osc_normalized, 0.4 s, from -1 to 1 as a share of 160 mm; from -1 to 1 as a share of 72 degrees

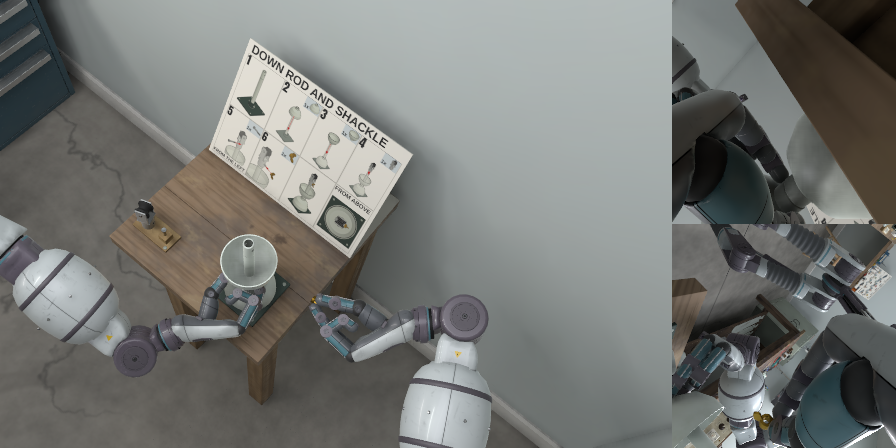R 671 -155 224, -2 100 -2, -94 -2 -34, 0, tips 22 48 153, 25 67 155, 9 56 78. L 669 17 91, 96 14 23, -14 99 -1, 19, tips 21 -31 153, 22 -85 155, 9 -55 93. Base. Camera 316 -287 1368, 40 16 -90, 57 -82 11

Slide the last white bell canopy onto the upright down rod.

[0.000, 0.000, 0.000, 0.000, 0.000, 0.000, 1.00, 0.000, 0.000, 0.000, 0.000, 0.000, 0.000, 0.000, 0.000, 0.000, -0.310, 0.004, 0.072, -0.132, 0.084, 0.013, 0.53, 0.000, 0.018, 0.000, -0.008, -0.016, 0.001, 0.000, 0.000, 0.000, 0.000, 0.000, 0.000]
